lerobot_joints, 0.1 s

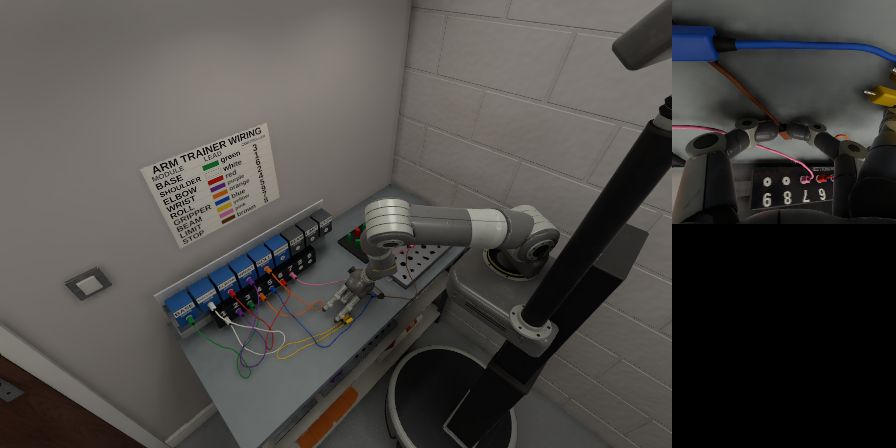R joints -59 71 -28 124 -6 -48 -20, 499 226 7, 45 21 -87, -28 96 9, 9, tips 0 -19 157, 30 125 157, 0 13 160, -30 125 157. Torso joints 966. Base. Camera -53 759 1084, 56 -49 -67, -68 -74 -2
{"j1.pos": -59.3, "j2.pos": 70.5, "j3.pos": -28.4, "j4.pos": 123.6, "j5.pos": -6.1, "j6.pos": -47.8, "j7.pos": -19.6, "grip.pos": 6, "thumb_x.pos": 0.0, "thumb_y.pos": -19.0, "thumb_z.pos": 157.1, "index_x.pos": 30.3, "index_y.pos": 124.9, "index_z.pos": 156.7, "middle_x.pos": 0.0, "middle_y.pos": 13.1, "middle_z.pos": 160.0, "ring_x.pos": -30.3, "ring_y.pos": 124.9, "ring_z.pos": 156.8, "t1.pos": 966.1, "forward.pos": 0.0, "left.pos": 0.0, "turn_left.pos": 0.0}

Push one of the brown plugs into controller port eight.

{"j1.pos": -59.2, "j2.pos": 70.7, "j3.pos": -28.3, "j4.pos": 123.5, "j5.pos": -6.0, "j6.pos": -48.0, "j7.pos": -19.5, "grip.pos": 0, "thumb_x.pos": 0.0, "thumb_y.pos": -15.0, "thumb_z.pos": 158.1, "index_x.pos": 30.3, "index_y.pos": 125.1, "index_z.pos": 156.2, "middle_x.pos": 0.0, "middle_y.pos": 8.1, "middle_z.pos": 160.0, "ring_x.pos": -30.3, "ring_y.pos": 124.8, "ring_z.pos": 157.0, "t1.pos": 966.0, "forward.pos": 0.2, "left.pos": 0.0, "turn_left.pos": 0.0}
